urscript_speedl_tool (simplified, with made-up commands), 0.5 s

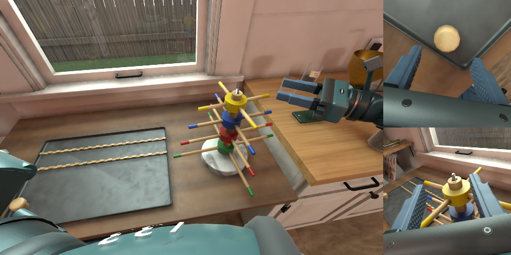R 233 244 378, -85 7 53, 53 0 85, 56. L -572 524 225, 0 100 0, 55 0 -84, 64. Base. Head 21 45. Camera 619, 0 71 71, 100 0 0

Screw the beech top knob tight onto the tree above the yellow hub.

right: speedl(in_tool([0.000, 0.000, 0.000, 0.00, 0.00, 0.00]), a=5)
right: rq_move(124)
left: speedl(in_tool([0.014, -0.005, 0.096, 0.00, 0.00, 0.00]), a=5)
left: rq_move(106)
set_base([0.000, 0.000, 0.000])
set_head([0.00, 0.00])
